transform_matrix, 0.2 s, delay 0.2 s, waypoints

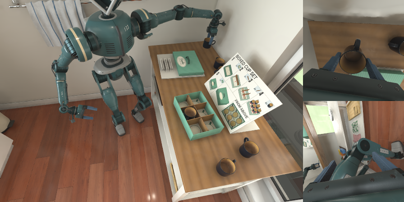R 105 -315 608, 40 77 -50, -17 -47 -86, 110. L 210 794 906, 1 0 -100, 79 -61 0, 74. Base. Camera 918 -335 1616, -50 36 -78, 58 81 0
right matrix: 0.899 -0.169 0.404 0.105 -0.434 -0.473 0.767 -0.315 0.062 -0.865 -0.499 0.608; gripper: 0.110
left matrix: 0.609 0.793 0.006 0.210 0.793 -0.609 0.005 0.794 0.007 0.001 -1.000 0.906; gripper: 0.074
base: 0.000 0.000 0.000

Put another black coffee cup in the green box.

right matrix: 0.899 -0.166 0.405 0.105 -0.433 -0.475 0.766 -0.315 0.065 -0.864 -0.499 0.608
left matrix: 0.688 0.725 0.006 0.227 0.725 -0.688 0.004 0.763 0.007 0.001 -1.000 0.941; gripper: 0.060
